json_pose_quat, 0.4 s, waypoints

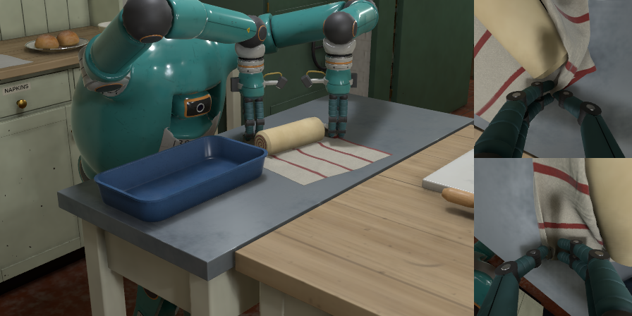R 364 -23 17, 0 0 -100, 82 -58 0, 13, tips 0 -16 146, 12 15 147, -12 14 146. L 512 107 23, 0 0 -100, -64 77 0, 0, tips 0 7 147, 12 -6 148, -12 -5 148. Base. Camera 1376 -1103 521, -65 67 -36, 72 70 -2
{"right": {"position": [0.364, -0.023, 0.017], "rotation": [0.001, -0.888, -0.460, 0.000], "gripper": 0.013, "thumb": [0.000, -0.016, 0.146], "index": [0.012, 0.015, 0.147], "middle": [-0.012, 0.014, 0.146]}, "left": {"position": [0.512, 0.107, 0.023], "rotation": [0.001, -0.337, 0.941, 0.000], "gripper": 0.000, "thumb": [0.000, 0.007, 0.147], "index": [0.012, -0.006, 0.148], "middle": [-0.012, -0.005, 0.148]}, "base": [0.000, 0.000, 0.000]}

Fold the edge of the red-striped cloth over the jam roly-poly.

{"right": {"position": [0.363, -0.023, 0.015], "rotation": [0.002, -0.888, -0.460, 0.002], "gripper": 0.000, "thumb": [0.000, -0.008, 0.146], "index": [0.012, 0.007, 0.147], "middle": [-0.012, 0.007, 0.146]}, "left": {"thumb": [0.000, -0.015, 0.136], "index": [0.012, 0.009, 0.141], "middle": [-0.012, 0.011, 0.140]}}
